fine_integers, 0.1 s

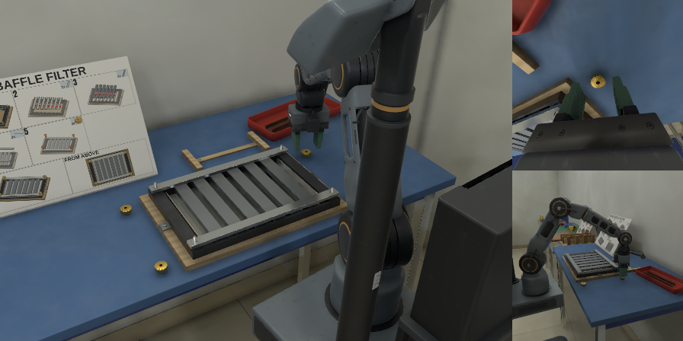R 482 -198 28, -1 0 -100, -41 -91 0, 46. Base. Camera -436 638 766, 67 -49 -56, -59 -81 1
48189,-19823,2825,-30688,6658,119,4636,0,0,0

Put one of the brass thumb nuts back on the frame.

48190,-19824,2718,-30676,6651,137,3636,-16,0,3
